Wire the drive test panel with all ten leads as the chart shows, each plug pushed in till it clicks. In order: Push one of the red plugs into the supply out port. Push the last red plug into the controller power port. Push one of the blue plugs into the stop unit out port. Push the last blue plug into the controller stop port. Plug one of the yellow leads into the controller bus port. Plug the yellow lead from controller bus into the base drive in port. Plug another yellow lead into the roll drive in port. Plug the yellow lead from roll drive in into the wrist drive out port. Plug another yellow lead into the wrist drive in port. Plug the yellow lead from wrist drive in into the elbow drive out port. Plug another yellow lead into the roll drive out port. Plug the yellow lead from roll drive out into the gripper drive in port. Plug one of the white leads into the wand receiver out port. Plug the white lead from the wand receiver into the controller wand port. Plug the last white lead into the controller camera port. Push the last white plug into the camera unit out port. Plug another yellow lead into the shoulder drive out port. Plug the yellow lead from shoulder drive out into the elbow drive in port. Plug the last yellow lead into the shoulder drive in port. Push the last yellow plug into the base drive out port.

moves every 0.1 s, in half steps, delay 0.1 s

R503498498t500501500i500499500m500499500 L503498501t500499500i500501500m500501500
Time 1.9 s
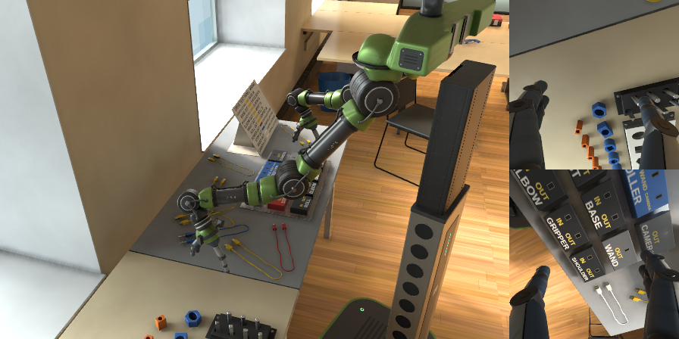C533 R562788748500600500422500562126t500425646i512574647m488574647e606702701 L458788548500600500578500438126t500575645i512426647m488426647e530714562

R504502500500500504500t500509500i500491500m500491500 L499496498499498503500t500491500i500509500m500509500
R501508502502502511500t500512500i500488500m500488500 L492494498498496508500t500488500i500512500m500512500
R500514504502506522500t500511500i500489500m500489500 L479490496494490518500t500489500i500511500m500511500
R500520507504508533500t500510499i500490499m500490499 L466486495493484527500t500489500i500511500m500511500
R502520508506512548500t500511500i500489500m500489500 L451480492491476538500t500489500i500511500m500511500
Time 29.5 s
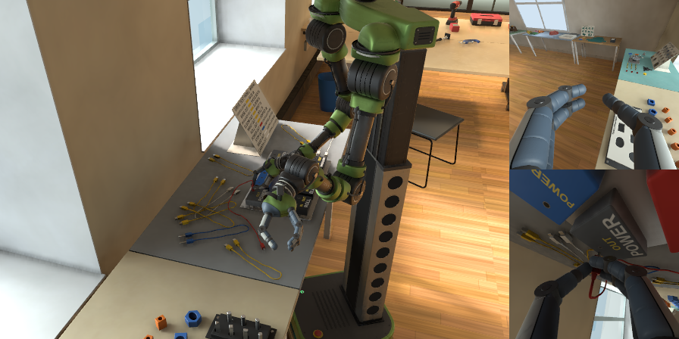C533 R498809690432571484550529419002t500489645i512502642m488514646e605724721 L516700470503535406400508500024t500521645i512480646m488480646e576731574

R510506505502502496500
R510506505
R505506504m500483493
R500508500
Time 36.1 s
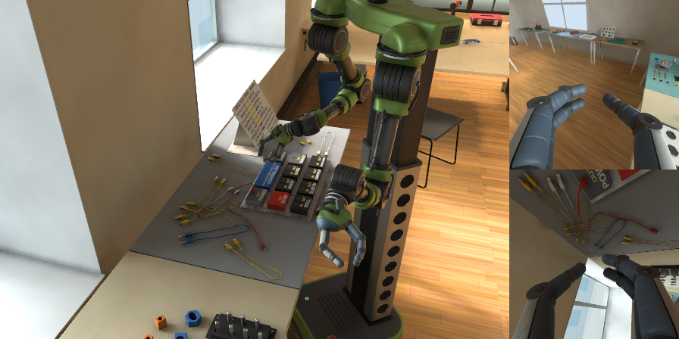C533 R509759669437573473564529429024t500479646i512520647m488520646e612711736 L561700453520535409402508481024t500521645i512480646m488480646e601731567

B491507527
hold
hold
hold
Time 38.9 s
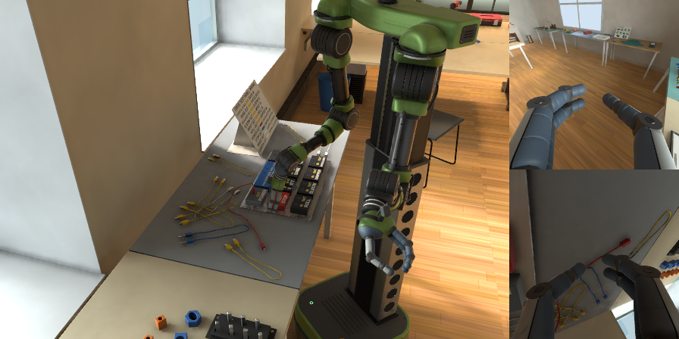C533 R514808642474587459504458409024t500479646i512520647m488520646e594730702 L582700448528535411404508473024t500521645i512480646m488480646e613731565

R497538445476542454500
R494528445476540454500
R489520443477540451500
R486510443477538451500
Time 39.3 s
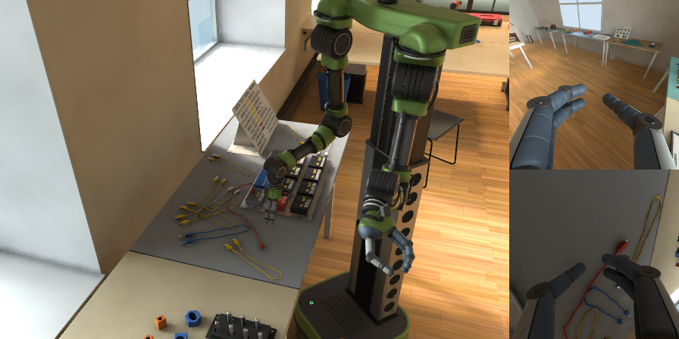C533 R514815633485587452472450418024t500479646i512520647m488520646e585733693 L582700448528535411404508473024t500521645i512480646m488480646e613731565

R482502443477538451500
R479492443477536451500
R475484443475536452500
R469474446475534452500
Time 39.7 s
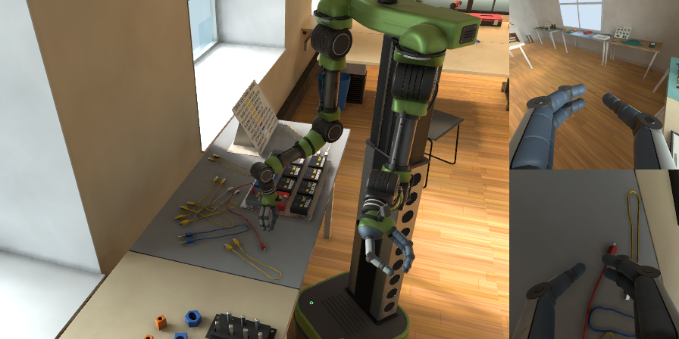C533 R512816623497583444443452433024t500479646i512520647m488520646e574734685 L582700448528535411404508473024t500521645i512480646m488480646e613731565

R467468450476532454500
R466472455480520456500
R467480461483510461500
R472492473487494471500
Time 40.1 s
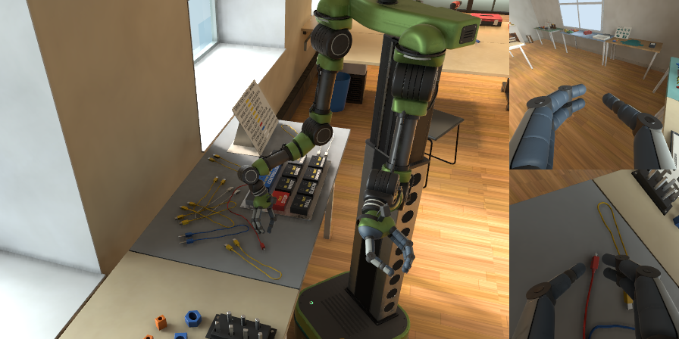C533 R507812614506574434422463451024t500479646i512520647m488520646e562733679 L582700448528535411404508473024t500521645i512480646m488480646e613731565

R480502482490484480500
R488510491494478490500
R496512498497480495500
R500508500499486498500
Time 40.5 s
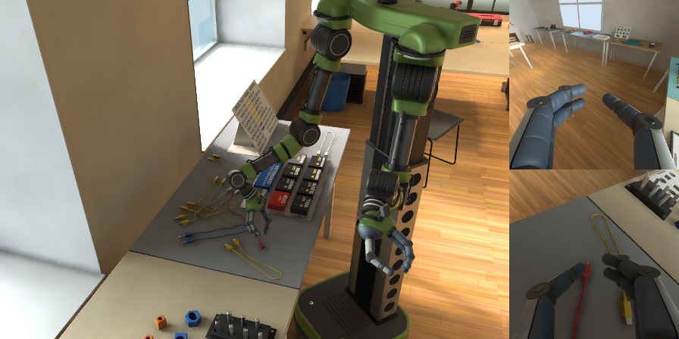C533 R503811610520569430420470448024t500479646i512520647m488520646e549731673 L582700448528535411404508473024t500521645i512480646m488480646e613731565

hold
hold
hold
hold
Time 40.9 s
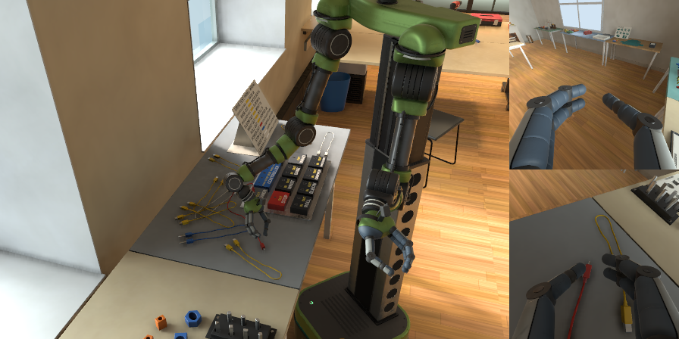C533 R503812610524568431423471444024t500479646i512520647m488520646e545729672 L582700448528535411404508473024t500521645i512480646m488480646e613731565

R504508502
R505520504499500498500
R507536503497500499500
R507548503496500498500
R507550503
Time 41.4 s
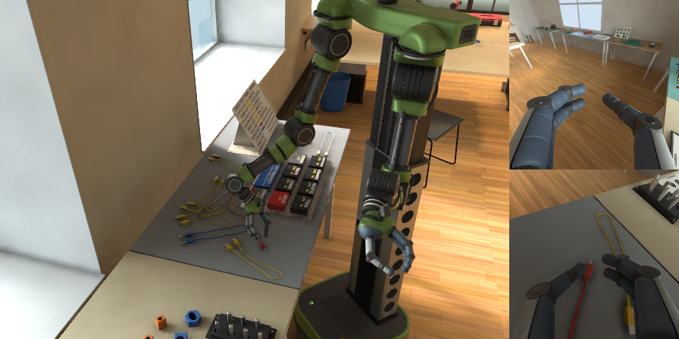C533 R504815610525568431423471444024t500479646i512520647m488520646e544729671 L582700448528535411404508473024t500521645i512480646m488480646e613731565

R505548504t500502500i500498500m500497500
R502536503t500504498i500497499
R501526502t500503500i500497500
R501516502t500502500
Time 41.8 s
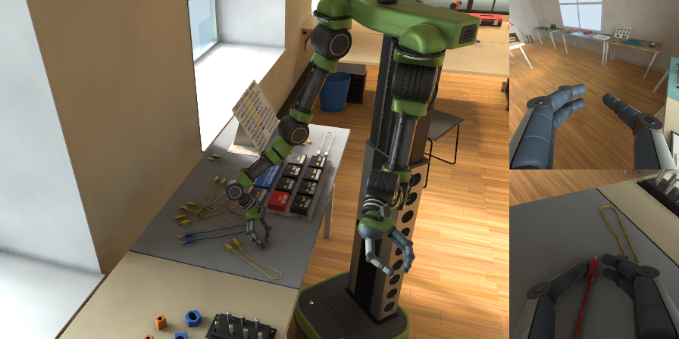C533 R504823610525566430422471444020t500481645i512518646m488519646e537726668 L582700448528535411404508473024t500521645i512480646m488480646e613731565

Rt500506499i500495499m500496499
R504504502t500501500i500499500m500499500
Rt500506498i500495499m500495499
Rt500499501i500500501m500499501
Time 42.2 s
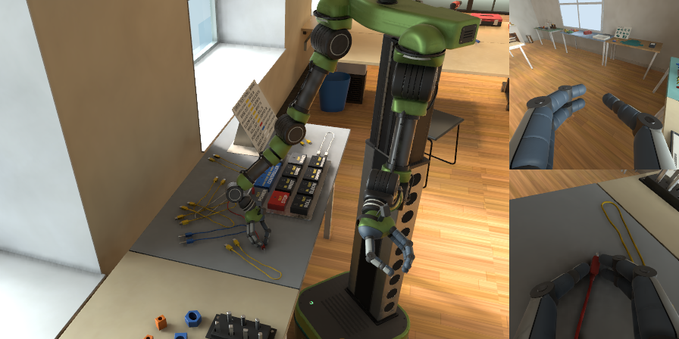C533 R504825610525567430422471444013t500485644i512515646m488516646e535725667 L582700448528535411404508473024t500521645i512480646m488480646e613731565

Rt500502500i500498500m500498500
Rt500500502i500499501m500499501
Rt500503501i500496500m500496500
Rt500504500i500496500m500496500
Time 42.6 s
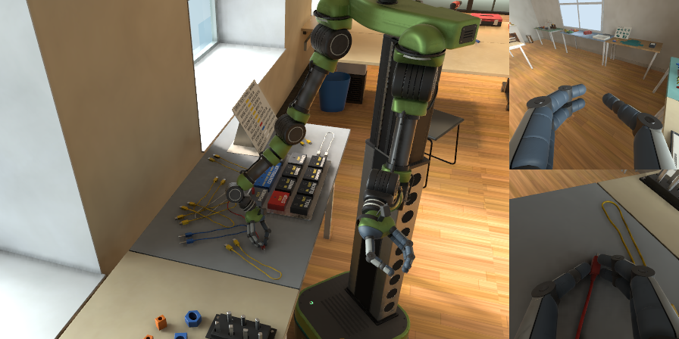C533 R504825610525567430422471444010t500486645i512513646m488514646e535725667 L582700448528535411404508473024t500521645i512480646m488480646e613731565

R501498502t500505500i500495500m500495500
Rt500500499i500495500m500500499
Ri500495500
Rt500503499i500498499m500497499
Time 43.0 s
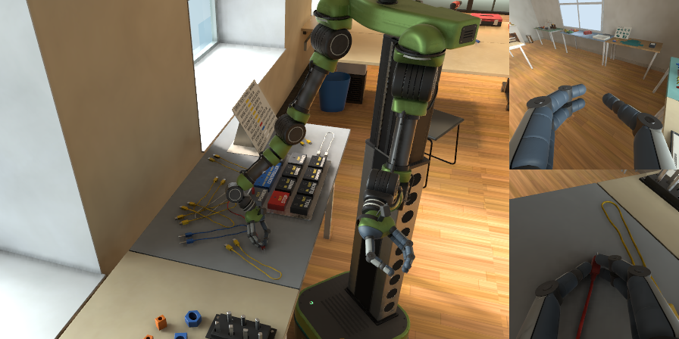C533 R504825610525567430422471444006t500488646i512510647m488513647e535724667 L582700448528535411404508473024t500521645i512480646m488480646e613731565

Rt500510497i500496498m500493498
Rt500515494i500491495m500489496
Rt500516493i500488495m500486495
Rm500485494
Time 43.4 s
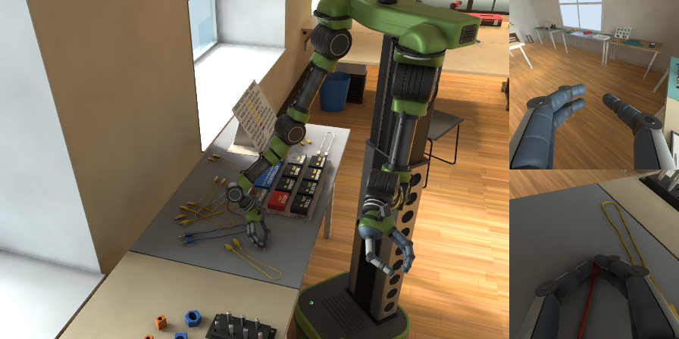C533 R504825610525567430422471444003t500490645i512508646m488513647e535724667 L582700448528535411404508473024t500521645i512480646m488480646e613731565

Ri500493498
Ri500496498m500484493
Ri500497499
hold
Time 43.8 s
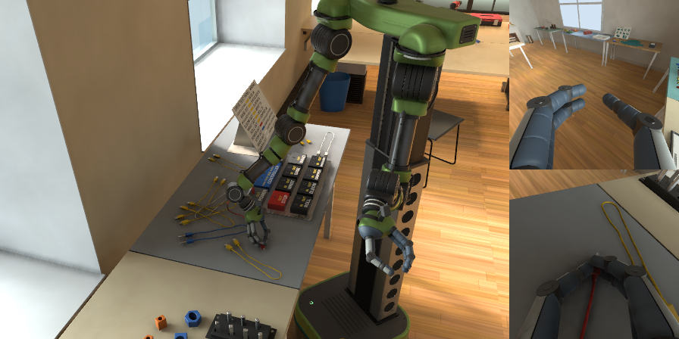C533 R504825610525566430422471444000t500491645i512503644m488513647e535725667 L582700448528535411404508473024t500521645i512480646m488480646e613731565

hold
R501494502t500520489i500492497m500478490
R501484502t500525485i500488494m500474487
R501464502499504503500m500473486
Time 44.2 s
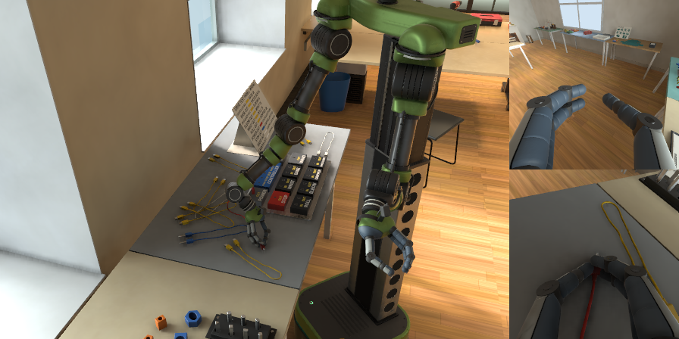C533 R504825610525566430422471444000t500491645i512503644m488513647e535725667 L582700448528535411404508473024t500521645i512480646m488480646e613731565

R504442502497506507500t500521488i500489494m500475487
R505418501496514512500t500514493i500495497m500478490
R508398505494522518500t500510496i500498499m500481492
R511388510496532521500t500513494i500496498m500479490
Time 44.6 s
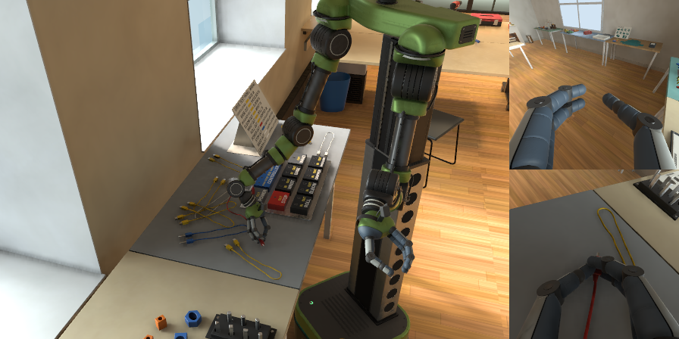C533 R504818610521567429422468447000t500493643i512499643m488514647e545729672 L582700448528535411404508473024t500521645i512480646m488480646e613731565

R509388515500542523500t500516492i500494497m500477489
R509404527507552519500t500519489i500491495m500475487
R507424535514558512500t500521488i500490494m500473486
R507450545519564505500t500522487i500489494m500472485
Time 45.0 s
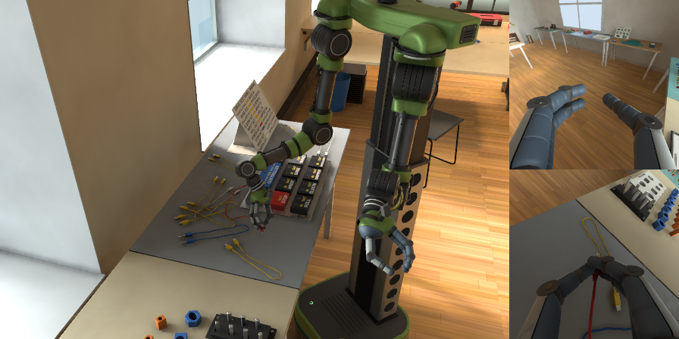C533 R505801612499569427417459462000t500493644i512499643m488514647e566734681 L583700448528535411404508473024t500521645i512480646m488480646e613731565

R503466552522566498500t500521488i500490494m500471485
R502478557525568494500
R500482558525568492500t500517491i500494496m500475487
R500484558525568487500t500511495i500498499m500479490
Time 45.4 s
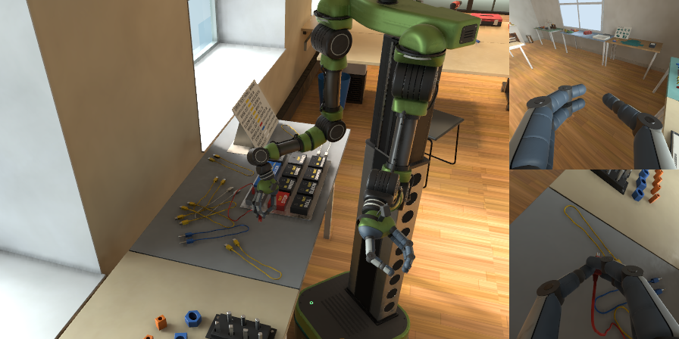C533 R505795620475577441409461488000t500493643i512498642m488514647e580734688 L582700448528535411404508473024t500521645i512480646m488480646e613731565

R498484558524568485500t500507498i500501501m500482492
R499484559523568484500
R497484560522568482500t500508497
R497486560520568479500
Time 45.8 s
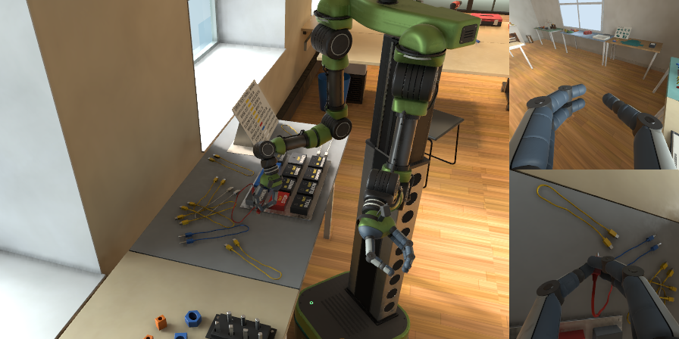C533 R504793629463586464407468518000t500492645i512500643m488513647e585733690 L582700448528535411404508473024t500521645i512480646m488480646e613731565

R494486560517568478500
R494486560516568476500
R495484561515568475500
R494484562512568474500
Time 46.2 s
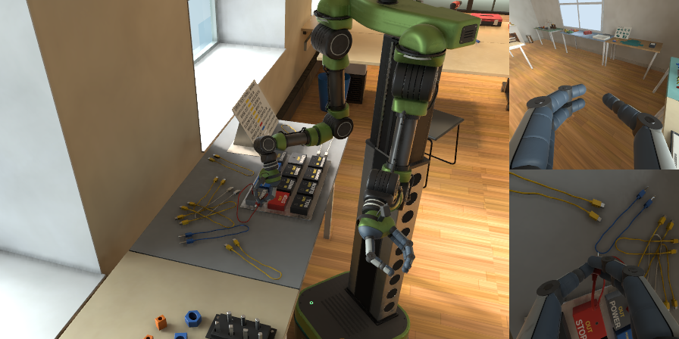C533 R503791639464592486416475548000t500491645i512500643m488513647e587733691 L582700448528535411404508473024t500521645i512480646m488480646e613731565

R495486564509568473500
R493486565507568473500
R493486565506566471500
R494486567503566470500
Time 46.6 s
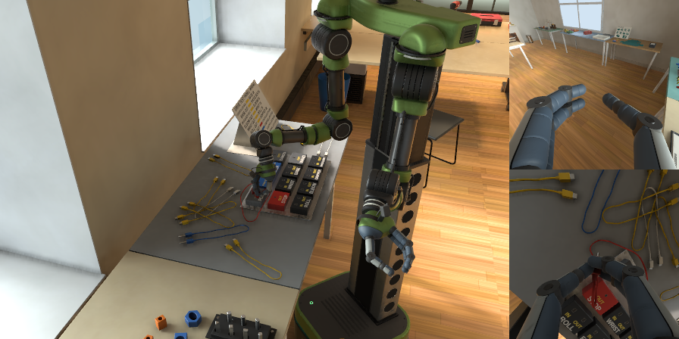C533 R502789649477597503436482575000t500491645i512500643m488513647e586733689 L582700448528535411404508473024t500521645i512480646m488480646e613731565

R494488567501566471500
R494488567497566472500
R495488569495566473500
R496488570492566472500
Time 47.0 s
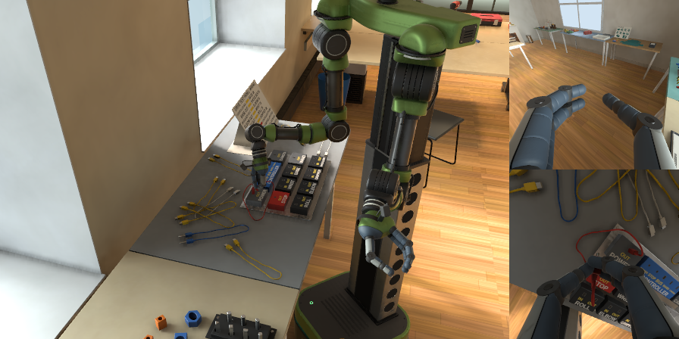C533 R501787659495599509464490593000t500491645i512500643m488513647e583734686 L582700448528535411404508473024t500521645i512480646m488480646e613731565

R496488570491566473500
R495488573488566472500
R497488572487566475500
R497488572484566477500
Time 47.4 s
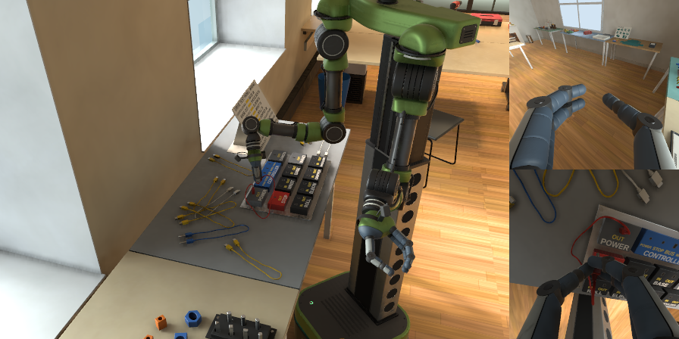C533 R501785670512599502498498600000t500491645i512500643m488513647e580734684 L582700448528535411404508473024t500521645i512480646m488480646e613731565

R499488571482566478500
R500488573479566480500
R501488574477564481500
R503488573476564484500
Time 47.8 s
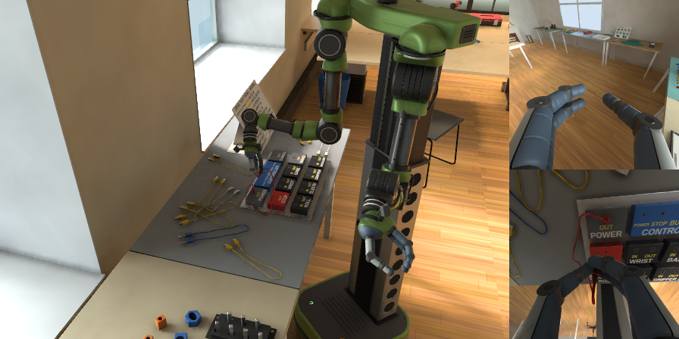C533 R501783681523596486534506594000t500491645i512500643m488513647e577734683 L582700448528535411404508473024t500521645i512480646m488480646e613731565

R503488573477564486500
R504488572476564487500
R504490572473564491500
R506490571473564493500
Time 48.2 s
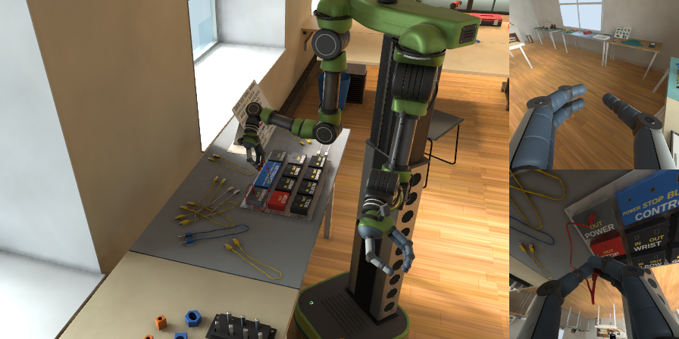C533 R501781691522591465565513575000t500491645i512500643m488513647e575734682 L582700448528535411404508473024t500521645i512480646m488480646e613731565

R506490571472564496500i500498499m500481491
R508490570473564498500t500512494i500496497m500479489
R508490568472564501500t500515493i500494497m500477488
R508500563473560502500t500518491i500493496m500475487
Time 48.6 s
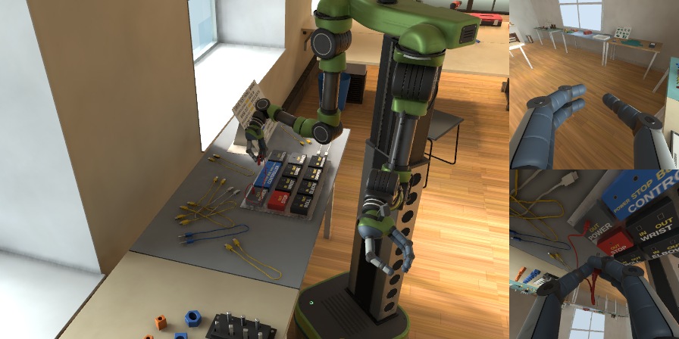C533 R501780702509583445587520545000t500491645i512499643m488513647e575734682 L582700448528535411404508473024t500521645i512480646m488480646e613731565

R508510556476554503500t500520489i500492495m500473485
R505512539483538503500t500515493i500496498m500476488
R505508523t500508497i500501500m500481491
Rt500507498i500502501m500482492
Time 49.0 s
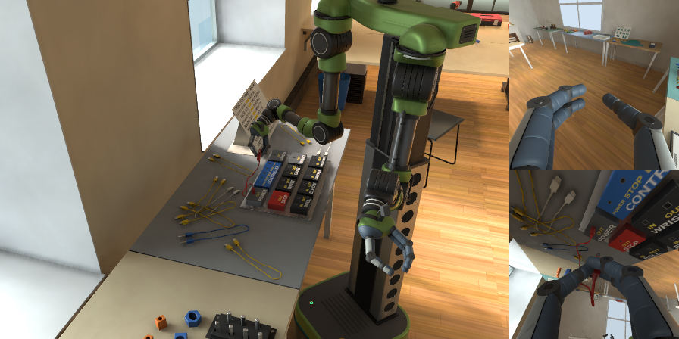C533 R501780711489575435596526514000t500492644i512498642m488513647e575734681 L582700448528535411404508473024t500521645i512480646m488480646e613731565

hold
Rt500508497
hold
hold
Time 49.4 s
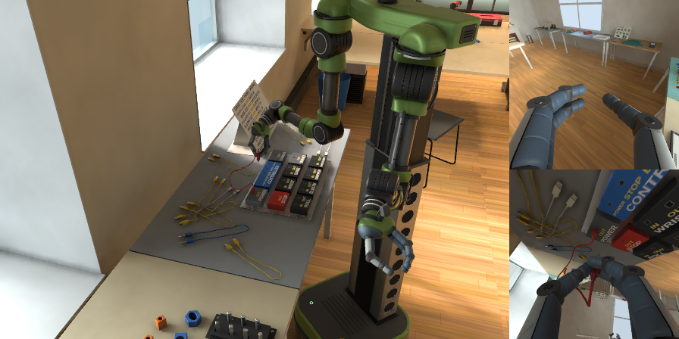C533 R501780712487574434596526510000t500490646i512500643m488512647e575734680 L582700448528535411404508473024t500521645i512480646m488480646e613731565

hold
R501526506498506501500
R503556512496512500500
R503592512494512501500
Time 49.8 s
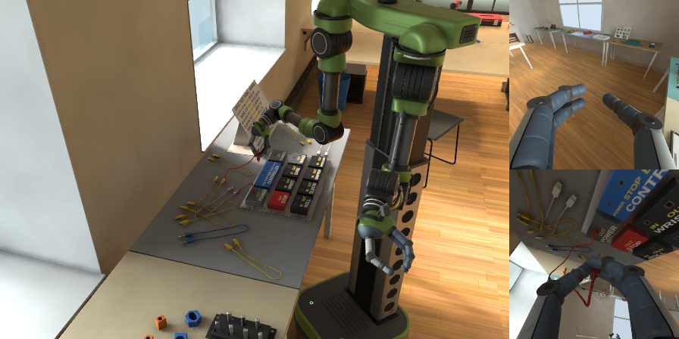C533 R502781712486574434596526510000t500490646i512500643m488512647e575734680 L582700448528535411404508473024t500521645i512480646m488480646e613731565

R502610511
R502614503t500512494i500498499m500481491
R501606502t500515493i500496498m500479490
R503584501t500517491i500494497m500477488
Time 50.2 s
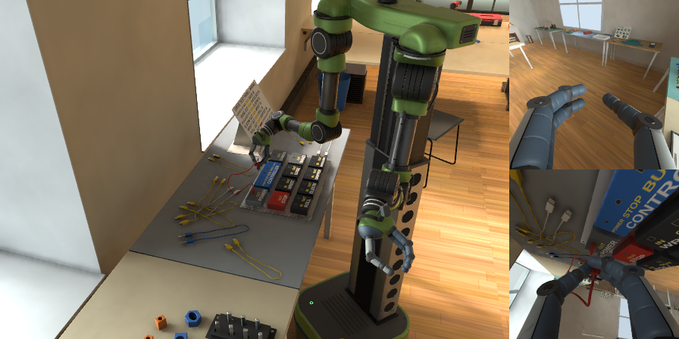C533 R502796713483572433596527504000t500491645i512500643m488512647e573734683 L582700448528535411404508473024t500521645i512480646m488480646e613731565

R503560501t500519490i500492496m500475487
R503534501t500521488i500491495m500473485
Rt500520489i500493495
Rt500514494i500498499m500478489
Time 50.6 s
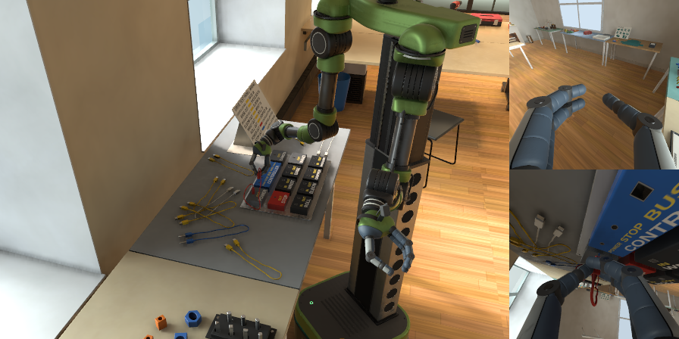C533 R502808713483572433596527504000t500492645i512497642m488512647e571734687 L582700449528535411404508473024t500521645i512480646m488480646e613731565

Rt500507497i500502501m500482491
Ri500502501m500482492
Rm500483492
hold
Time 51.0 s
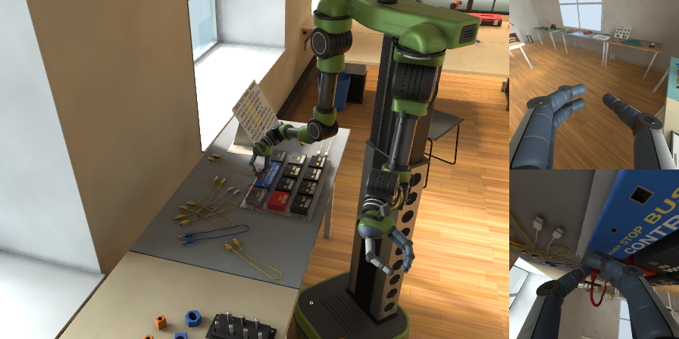C533 R502808713483572433596527504000t500490645i512499642m488512646e570734687 L582700448528535411404508473024t500521645i512480646m488480646e613731565

R502502503503498501500
R501504506504494500500
R502508511507490500500
R501510513507486500500
R502510511507488500500
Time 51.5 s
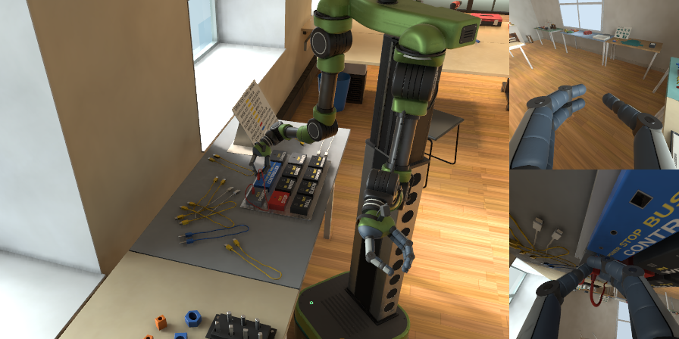C533 R502809714484574434596527507000t500490645i512499642m488512646e570734688 L582700448528535411404508473024t500521645i512480646m488480646e613731565

R500508504
R501508495
R502506492500498500500
R503506489
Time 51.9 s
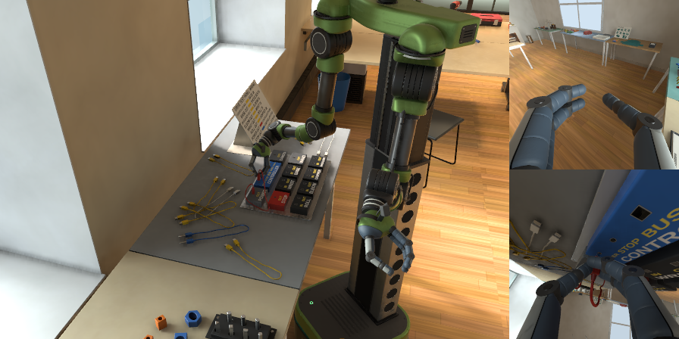C533 R502811715487576436596527512000t500490645i512499642m488512646e569734690 L582700449528535411404508473024t500521645i512480646m488480646e613731565

R503504489
R502504492
R501504497t500511496i500499500m500483492
R501506502t500509496i500501500
